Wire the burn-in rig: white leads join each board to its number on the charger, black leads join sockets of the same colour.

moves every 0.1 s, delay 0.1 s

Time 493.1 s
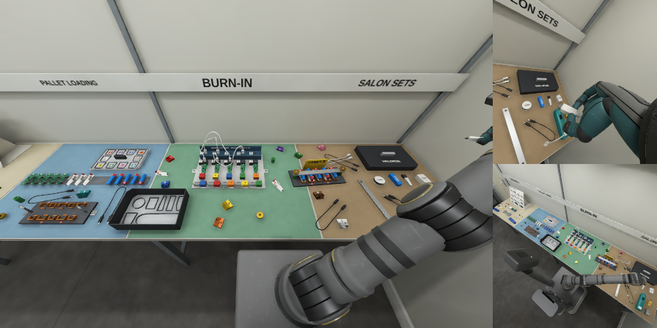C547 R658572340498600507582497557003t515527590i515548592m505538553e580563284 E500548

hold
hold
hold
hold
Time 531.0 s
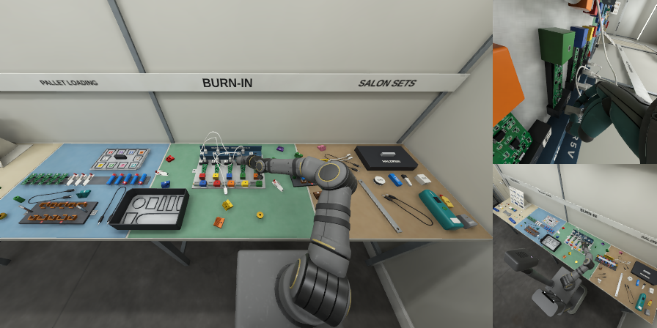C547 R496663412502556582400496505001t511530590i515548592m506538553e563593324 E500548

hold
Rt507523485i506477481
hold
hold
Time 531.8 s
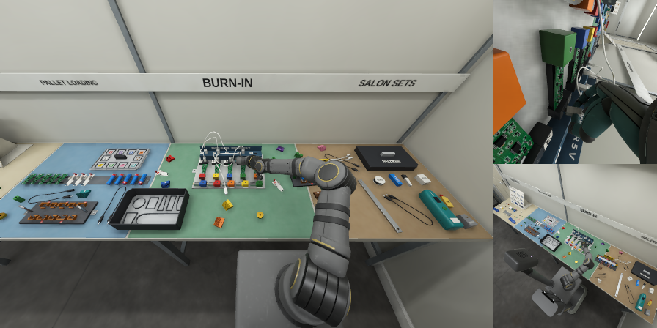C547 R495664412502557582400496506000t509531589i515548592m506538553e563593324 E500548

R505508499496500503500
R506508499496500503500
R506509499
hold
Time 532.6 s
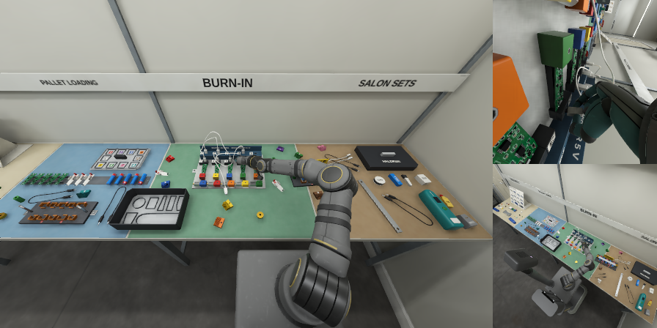C547 R496664412500560580401491506000t507532588i515548593m506538553e566596324 E500548

R504509499496516502500
R505508499496516502500
R505507499497512501500
R506507499
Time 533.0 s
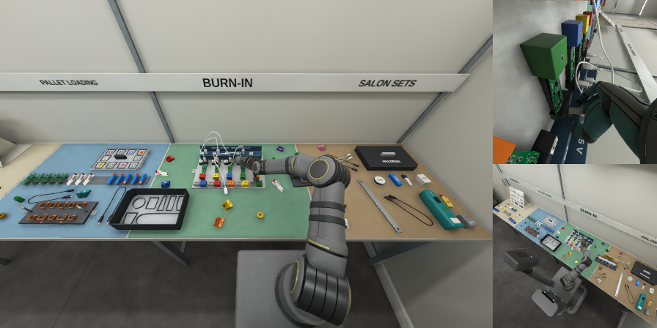C547 R496665412511563577403489523000t505533588i516548593m506538553e557588324 E500548

hold
R506507499499501500500
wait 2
R505506499499495498500t511516490i504479484
R505505499499489496500t511512494i503482488
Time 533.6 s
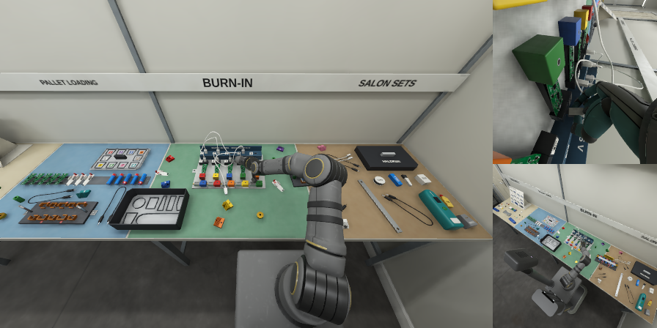C547 R496665412514563577404488526000t505533588i516548593m506538553e554586324 E500548

R505503499499485495500t511509496i503485491
R505502499499486494500t510507497i502487492
R506501500500490496500t509506498i502488493
R505501500t508506498i502489494
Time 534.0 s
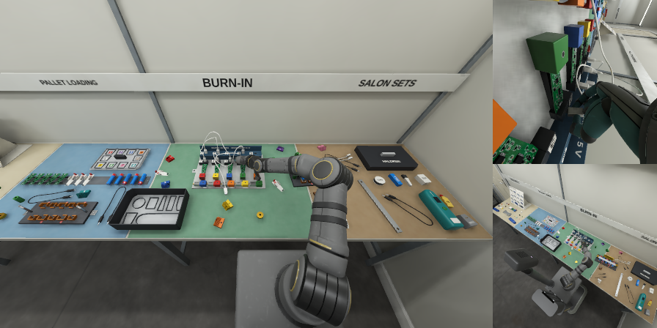C547 R496664412506563578401494512000t507531589i515548593m506538553e560590324 E500548

Rt507506498
R504502500t505505498i501490494
Ri502491495
hold
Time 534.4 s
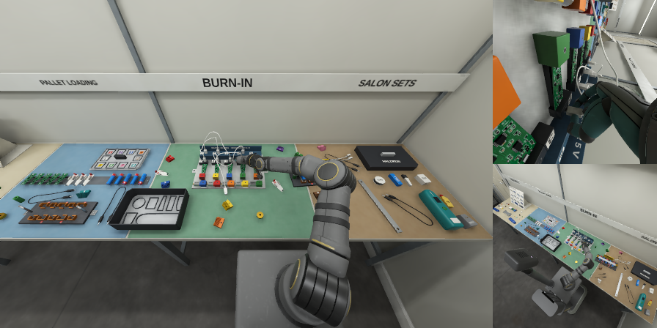C547 R496664412503562578400495508001t509529590i515548593m506538553e562592324 E500548

hold
Rt504505498
R502502500t502503499i501495498
R502501500t499500500i499500500
R501500500t500499500i500501500
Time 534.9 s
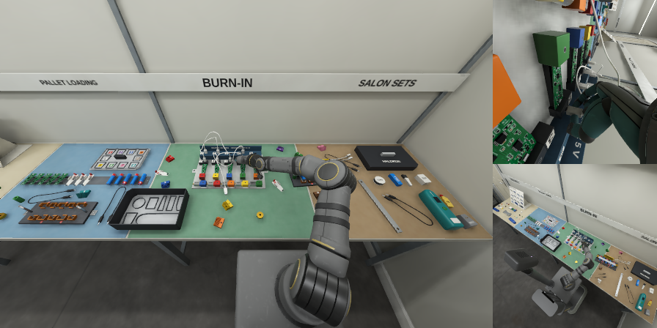C547 R496664412503562578400495508002t510529590i516549593m506538553e563592323 E500548

Rt500498500i500501500
R500497501t500498500i500501499
R500494500t500497500i499502499
R500490500t502495501i499507499m500499503
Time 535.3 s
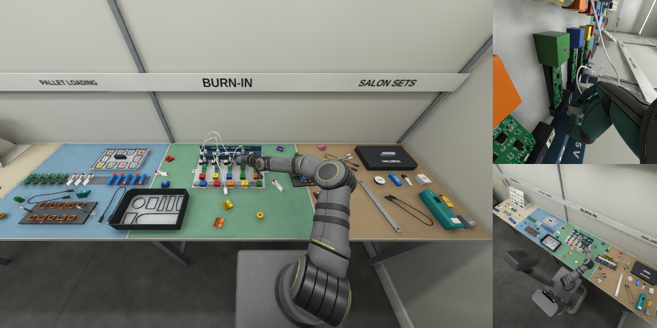C547 R496664412503563578400495508005t509527590i515551593m506538553e562591323 E500548

R500487499t503496501i499505499m500500505
R500487500t504499500m500500505
R499490500t503500500i500500499m500500505
R500493500i500499500m500499504
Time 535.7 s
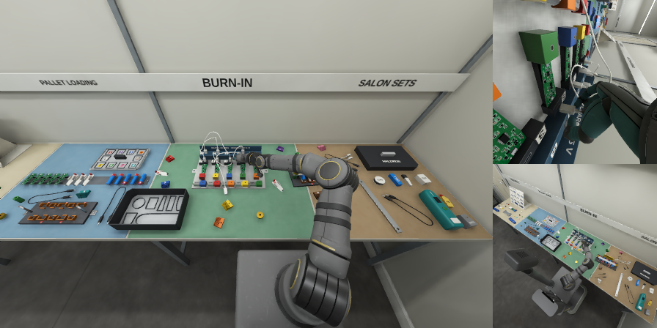C547 R496660412503563578400495508011t512523590i514556592m506538557e562589322 E500548

Rt501500500m500499503
Rt501500500
Rm500500501
R500500500
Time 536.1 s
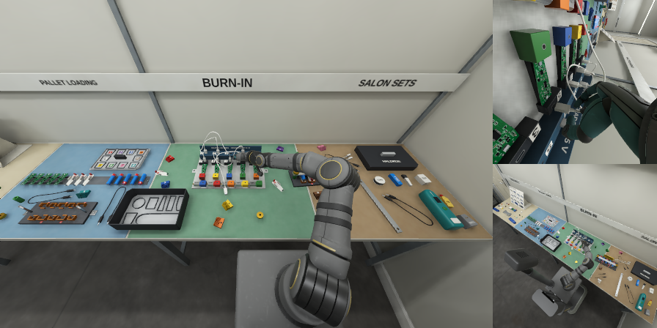C547 R496658412503563578400495508010t514523590i514555592m506536561e562588322 E500548

hold
hold
R498499501t500502500i500497500
R496499502t501505500i501495500
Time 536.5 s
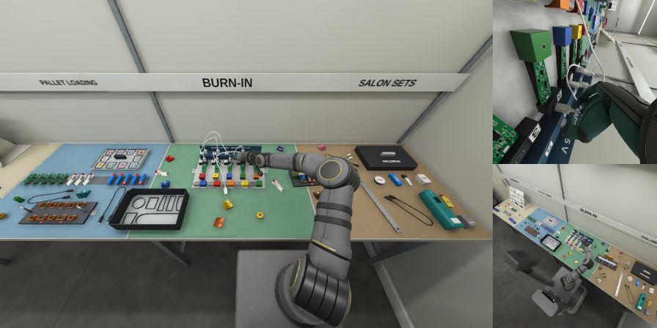C547 R496658412503563578400495508010t514523590i514555592m506537562e562588322 E500548

Ri501495500
Rt500503500i501495500
Ri501495500
R500500500t500501500i501495500
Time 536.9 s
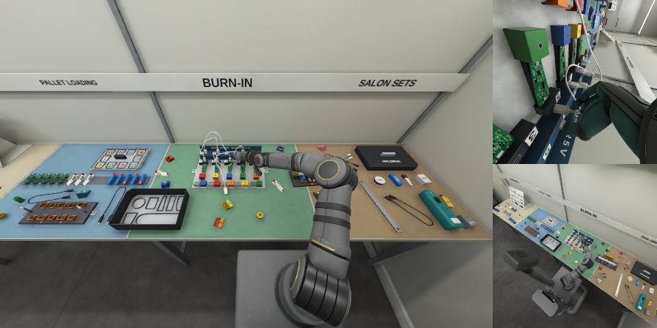C547 R495658412503563578400495508003t515528590i515550592m506537562e561588322 E500548

Rt500502500i500495499
Rt500499500i500499499
Rt500501499i500498498
Rt501504498i501495497m500500498
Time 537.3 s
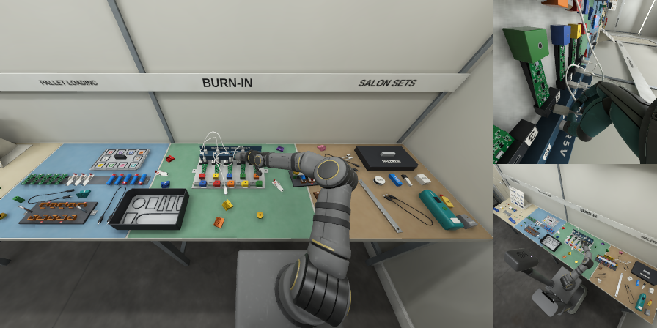C547 R494658412503563578400495508001t514528591i516546592m506537562e561588322 E500548

Rt501506497i501494497m500500497
hold
Rt501507497i501494497m500500497
hold
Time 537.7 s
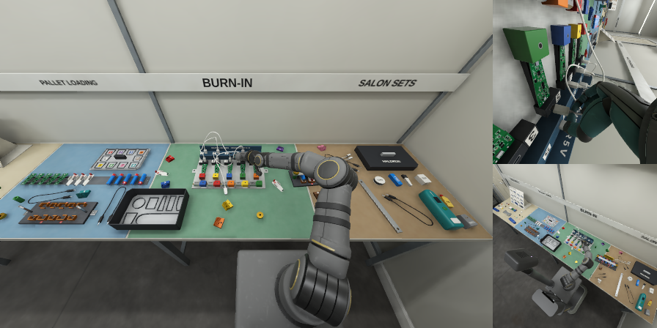C547 R494658412503563578400495508001t515528590i516546592m506537559e561588322 E500548

R501501500m500500497
R502503500
R503504500
R503505500t501507497i501493496m500500498
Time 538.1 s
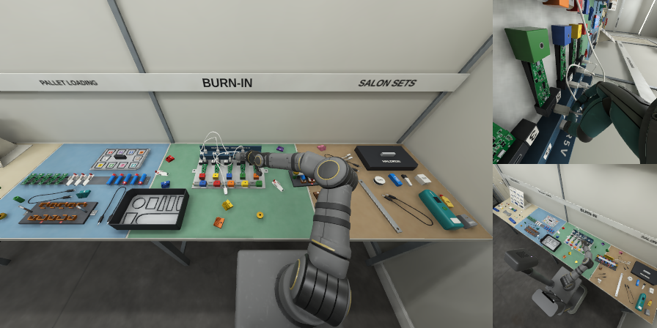C547 R495659412503562578400495508001t514528590i516545592m506537556e561588323 E500548

R502505499
R502506499
R503507499m500501498
R503508499
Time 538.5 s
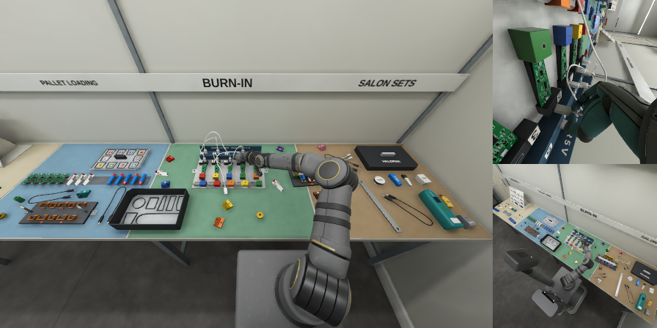C547 R495659412503562578400495508000t514528590i516546592m506537554e561588323 E500548

R503510499
R503511499
hold
R503512500
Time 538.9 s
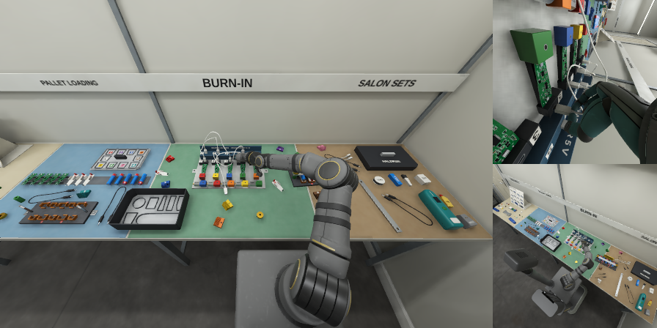C547 R495659412503562579400495508001t513529590i516546591m506538553e562589323 E500548

hold
hold
hold
hold
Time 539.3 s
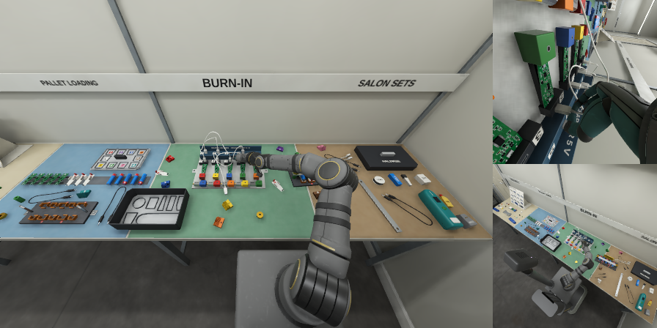C547 R495660412503562578400495508001t514528590i516546590m506538553e562589323 E500548

R502509501499500499500
hold
hold
R502510501
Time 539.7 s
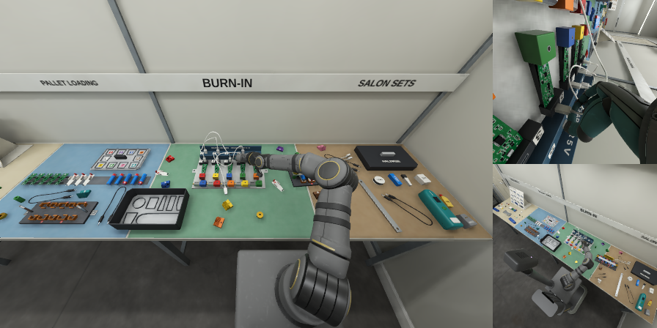C547 R495660412503562578400495508001t514528590i516546590m506538553e562589323 E500548

hold
R503511501
hold
hold
hold
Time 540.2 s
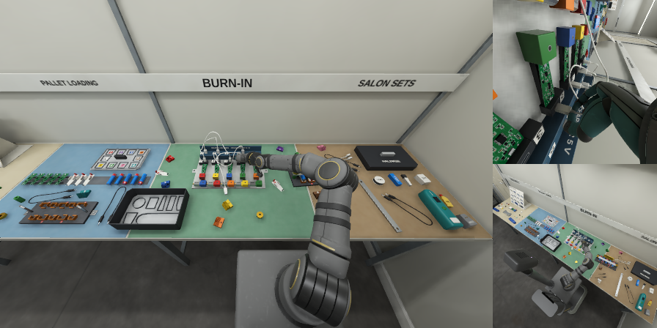C547 R496660412503562578400495508001t514528590i516546590m506538553e562589323 E500548

R501511501
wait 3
R501508501t501506497i501496499m500500501
R501504501t500500499i499503501m500499504
R501501501t500494501i499511502m500499507
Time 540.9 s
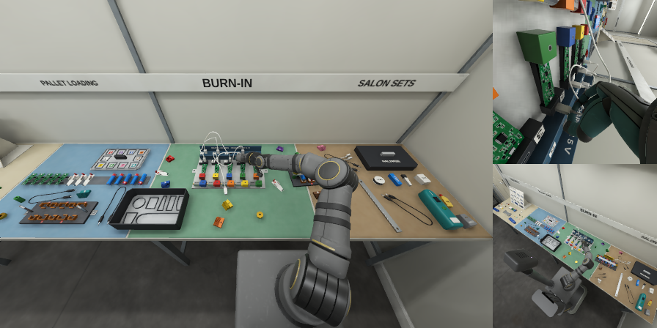C547 R496660412503562578400495508001t514528590i516545590m506538553e562589323 E500548

R500497500t499491500i498514502m499501506
R500495500i498515502m499500506
R500493499i499507501m500500505
R500488495i500502500
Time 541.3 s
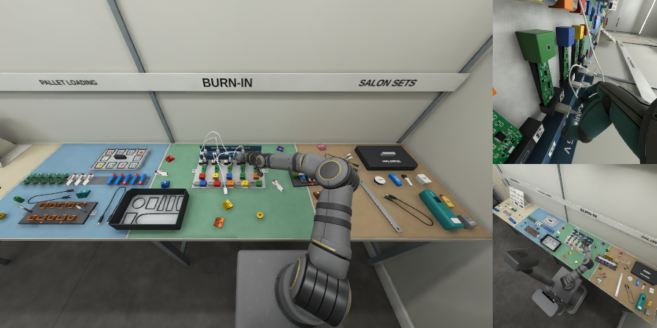C547 R496659412504563578400496508014t514521590i514558591m505537560e562588322 E500548

R500481491i500499500m500500502
R500471486498500500500
R500464483495499500500
R500460483489498499500m500500499
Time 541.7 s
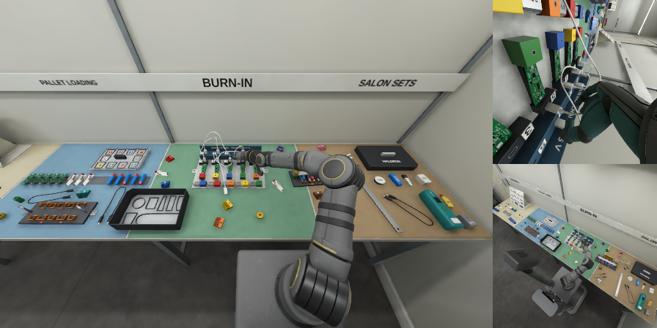C547 R496653409503563578400496508016t514519590i514560592m505537564e562582319 E500548

R499460483484496499500
R495465481480495499500
R491472476479495499500
R486482471479495499500
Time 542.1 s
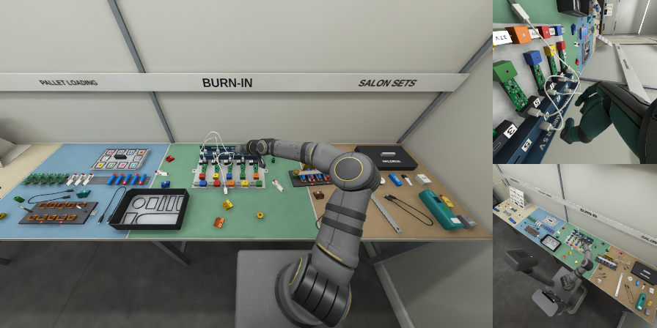C547 R495640402502575566400498505016t514519590i514560592m505537563e564575314 E500548

R484491468479495499500
R482498468479494499500
R481502468479494499500
R480506469480493498500
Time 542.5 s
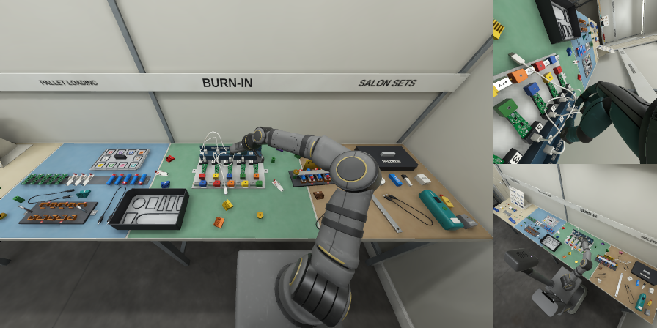C547 R490636391499589545400500499016t514519590i514560592m505537563e562572313 E500548

R480508469480493498500
R480510470480493498500
R481512470480493498500
R481515471481492498500
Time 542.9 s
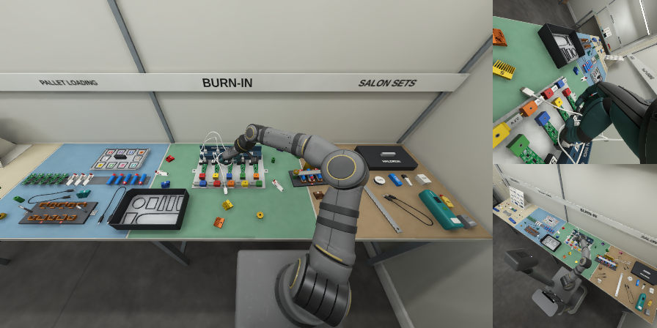C547 R482639379499598521400501490016t514519590i514560592m505537563e558574316 E500548

R483519473483493498500
R487526479489495499500
R492530487
R497528493
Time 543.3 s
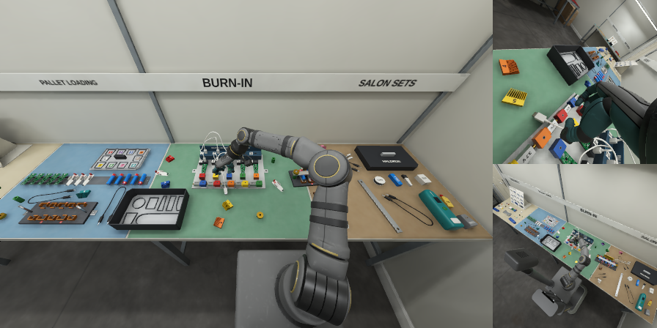C547 R476645368500600501402500482016t514519590i514560592m505537563e553579321 E500548

R499521497500500500500
R500512500
R501505500
hold
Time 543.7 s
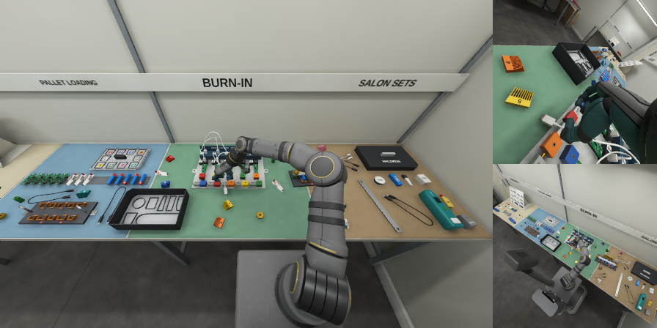C547 R475654367500600499402500481016t514519590i514560592m505537563e553583322 E500548

hold
hold
R501509500497500499500
R501519499495500499500
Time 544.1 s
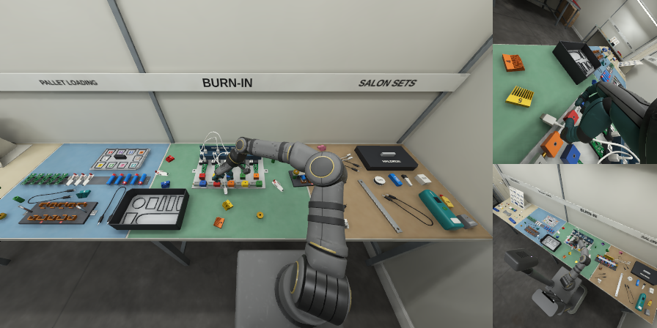C547 R475654367500600499402500481016t514519590i514560592m505537563e553583322 E500548

R501531499493500499500
R501536498493499499500
R502536498495499499500
R501531498
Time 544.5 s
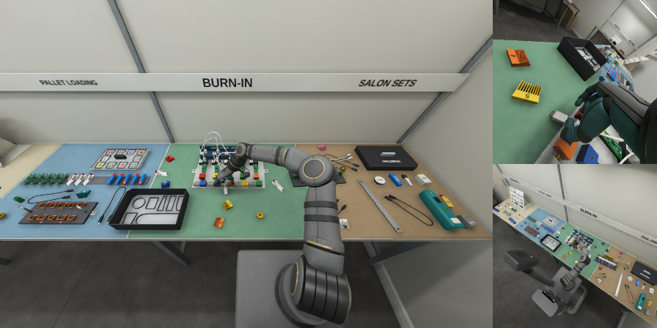C547 R475665366502600491402500481016t514519590i514560592m505537563e551589326 E500548

R501522499
R501514499
R501507500
R501503500
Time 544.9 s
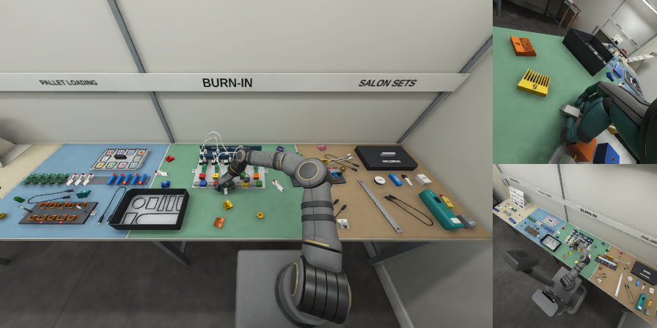C547 R475673365502599490402500480016t514519590i514560592m505537563e550594327 E500548

hold
hold
hold
R501500500500501500500t501505500i501495500
hold
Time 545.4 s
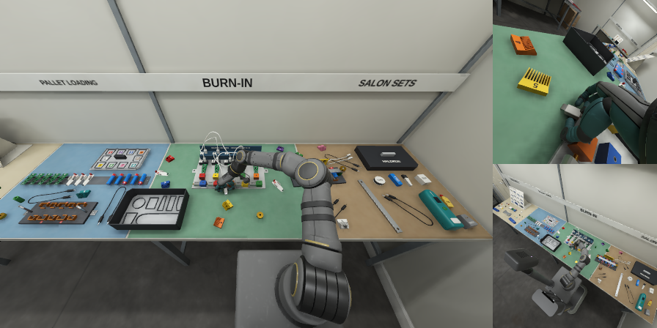C547 R475673366502599490402500480016t514519590i514560592m505537562e550595328 E500548

Ri501495500
Ri500495500
Rt500501500i500495500
Rt500502500i500495500
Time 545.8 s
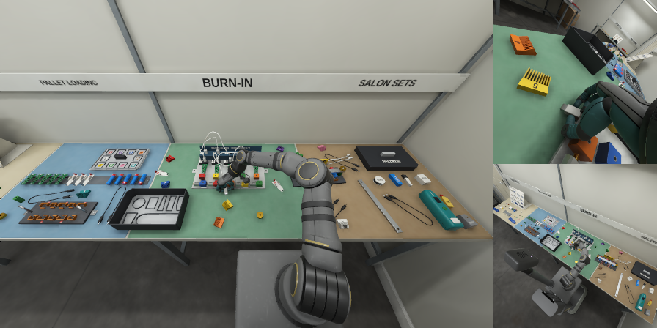C547 R476673366502599490402500481008t514524590i515554592m505537562e550594328 E500548

Rt500503500i500499500
Rt500502500i500501500
Rt500504498i501494497m500500499
R500498501t501509495i502488493m500500497
R500489501t501513493i503485491
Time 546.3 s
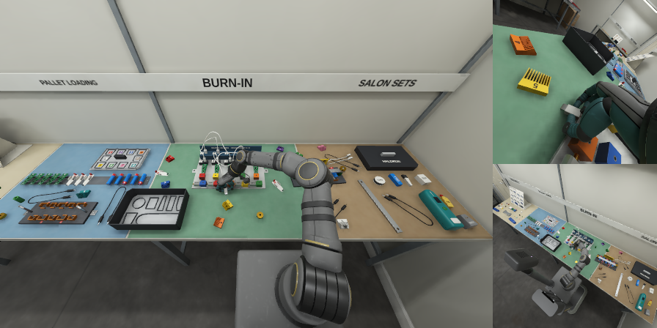C547 R476673365502599490402500481005t514526590i515551592m505537562e550594328 E500548

R500477500t502513493m500500497
R501462499505501501500t502513494i503487493m500500497
R502451500510502501500t501508497i501491496
R507444507515504502500t500506498i501493497m500500497
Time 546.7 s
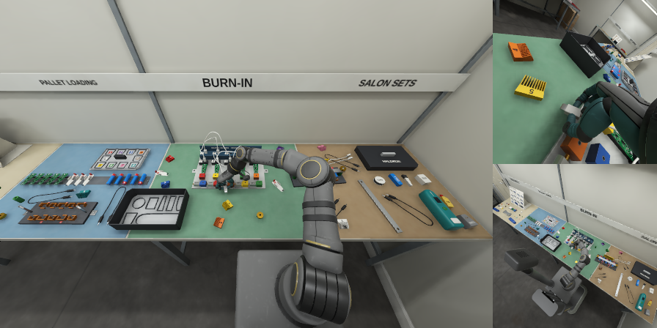C547 R475667365502600492402500482004t515526590i515550591m505537558e551590326 E500548

R513445516517504502500
R522455529518505502500m500500498
R528467541518505502500m500500498
R533480549518505502500
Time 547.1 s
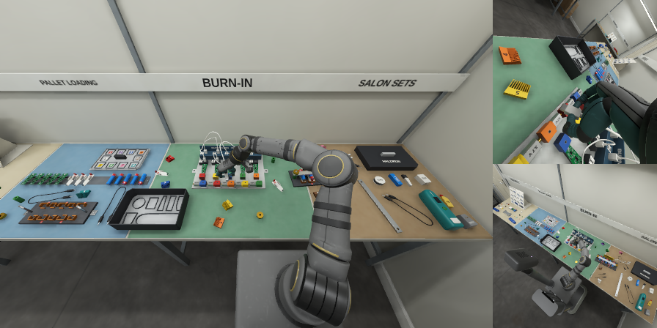C547 R479648371500599512401501487005t514526590i515550592m505537555e556577318 E500548

R535489553518504502500
R536493553518504501500t501506497m500501499
R536494553518505501500
R536495553519505501500
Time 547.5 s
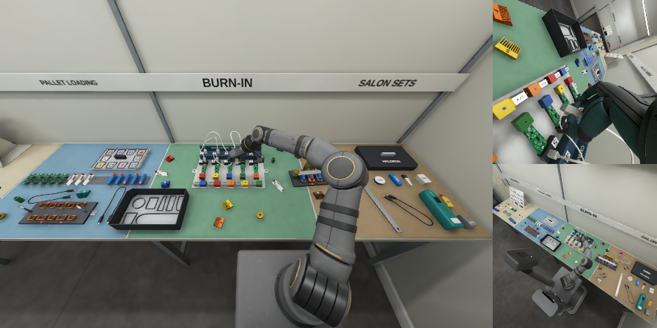C547 R491642390499594533400501492005t514526590i515550592m505537553e561578317 E500548

R536497554519505502500t501507497i502492496
R536503554517504502500
R535509552514504501500t501509496i502491495
R531521546509503501500t501510496i501489494
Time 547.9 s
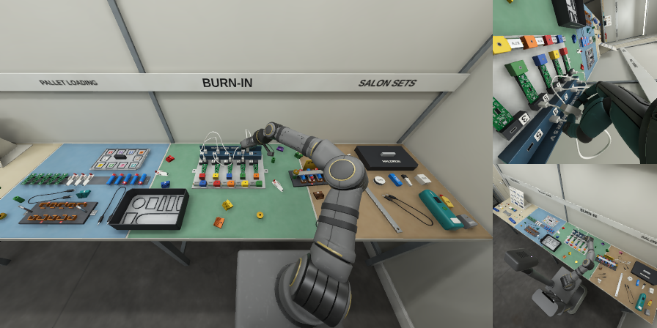C547 R504641410499585553400500498005t515526590i516550592m505538553e564584319 E500548

R524530537505502500500t501512495i501488493
R516533525t502513494i503487492
R509530514t502515493i503485491
R504522506t502514494i503486492
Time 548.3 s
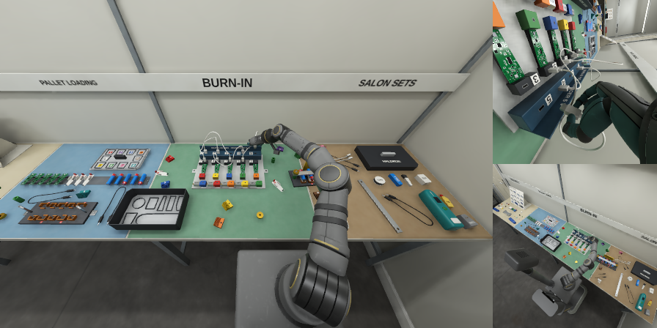C547 R513650424500580560400500501005t515526590i515550592m505538553e562597325 E500548

R502516502t501509496i502490495m500500499
Rt501507497i502492496
R500504500
Ri501491496
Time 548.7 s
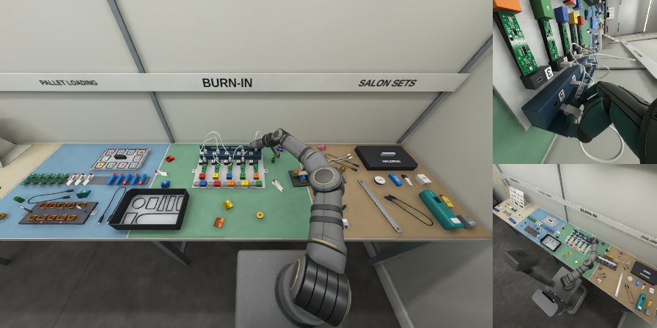C547 R514656426501580560400500501005t515526590i516550592m505538552e561602326 E500548

R500501500
hold
hold
hold
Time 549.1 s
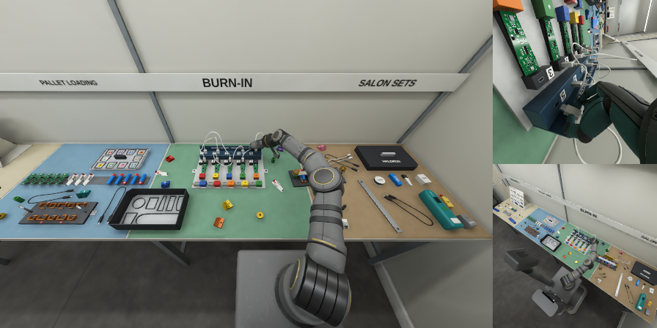C547 R514657426501580560400500501005t515526590i515549592m505538552e561602326 E500548

hold
R500500498507499500500
R500500496514499500500
R500501494519500501500i502492496
R499500494521500501500
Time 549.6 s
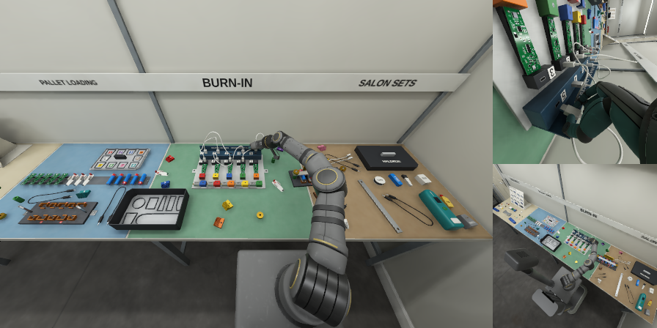C547 R514657426500576565400500500005t515526590i515549592m505538552e565602325 E500548

R499501494521500501500
R499501495520499501500
R500502496514500501500
R500502498
